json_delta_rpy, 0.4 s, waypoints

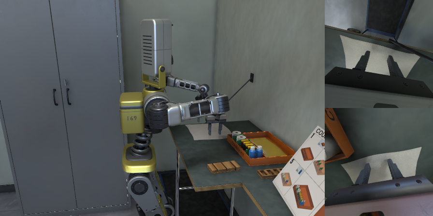R 404 164 37, 0 8 -100, -100 -4 -1, 50. L 385 376 37, -2 -9 -100, 100 5 -2, 50. Base. Camera -30 -1273 674, 8 95 -31, 100 -9 -1

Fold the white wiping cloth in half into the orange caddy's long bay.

{"right": {"position": {"x": 0.4, "y": 0.2, "z": -22.5}, "rotation": {"roll": 0.1, "pitch": -0.1, "yaw": 0.0}}, "left": {"position": {"x": 5.4, "y": 2.2, "z": -24.4}, "rotation": {"roll": 0.1, "pitch": -0.3, "yaw": -0.2}}, "base": {"forward": 0.4, "left": 0.3, "turn_left": 0.0}}
